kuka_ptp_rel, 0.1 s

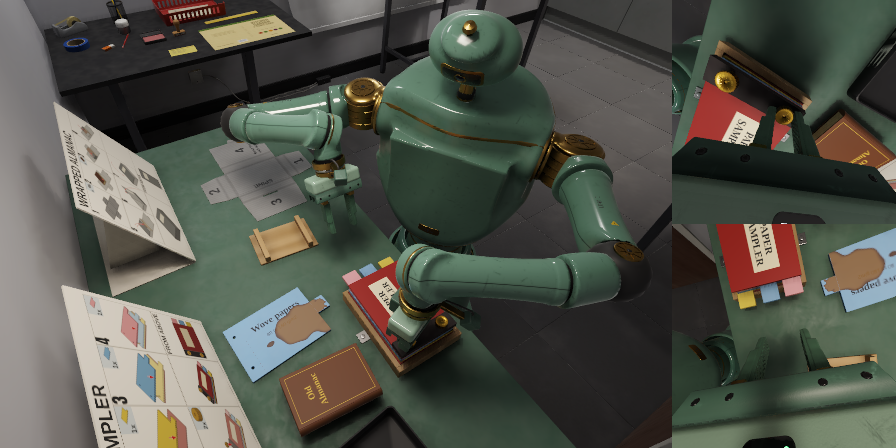R joints 92 57 -59 142 -121 103 -8, 393 -146 119, 22 36 -91, 86 -50 2, 44. L joints 111 22 -91 86 -121 112 108, 555 85 78, 0 0 -100, 98 -17 0, 24. Torso joints 212. Base. Camera 926 138 773, -59 -33 -74, -49 87 0

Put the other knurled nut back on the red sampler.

L: PTP_REL {A1 0.91, A2 0.00, A3 -1.33, A4 -0.08, A5 1.55, A6 -1.29, A7 -12.04}
L: GRIP(13.2)
